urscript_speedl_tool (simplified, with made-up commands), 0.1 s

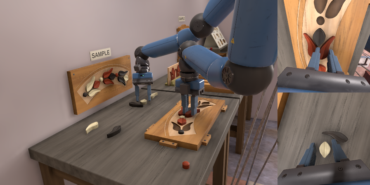R -1 339 988, -4 90 -44, -100 0 9, 45. L 172 326 777, 0 100 0, 78 0 -63, 24. Base. Camera 366, -2 30 96, 100 7 0

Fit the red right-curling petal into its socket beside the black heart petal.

right: speedl(in_tool([0.000, 0.006, 0.006, -0.02, 0.00, -0.01]), a=5)
right: rq_move(240)
left: speedl(in_tool([0.000, 0.000, 0.000, 0.00, 0.00, 0.00]), a=5)
left: rq_move(149)
set_base([0.000, 0.000, 0.00])
